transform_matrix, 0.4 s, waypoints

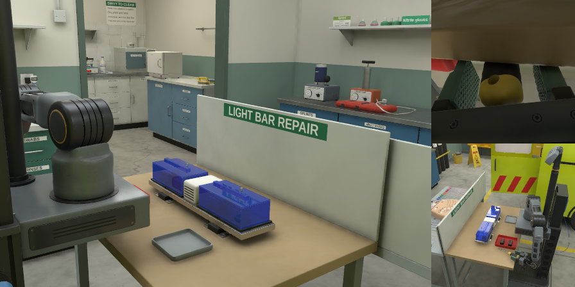R 139 397 23, 94 -33 -9, 33 94 1, 62. Base. Camera -241 -951 513, 57 79 -23, 81 -58 2
matrix: -0.086 0.329 0.940 0.139 0.036 0.944 -0.327 0.397 -0.996 0.005 -0.093 0.023; gripper: 0.062
base: 0.000 0.000 0.000

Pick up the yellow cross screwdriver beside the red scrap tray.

matrix: -0.089 0.330 0.940 0.138 0.038 0.944 -0.328 0.397 -0.995 0.006 -0.096 0.020; gripper: 0.022
